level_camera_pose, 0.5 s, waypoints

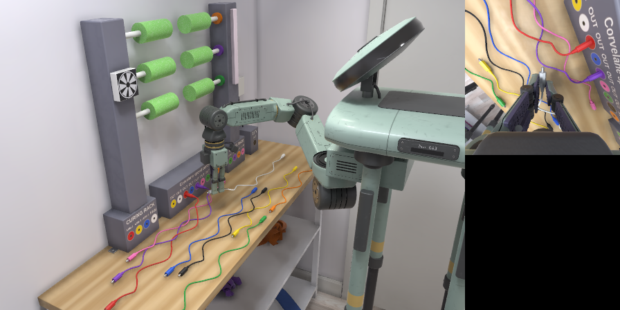R -76 656 1234, -1 100 -1, -50 0 87, 11. Base. Camera 753, -1 40 92, 100 3 0
R481664558499600499450500587011 B500500500

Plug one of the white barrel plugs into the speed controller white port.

R471664554499600500508500600000
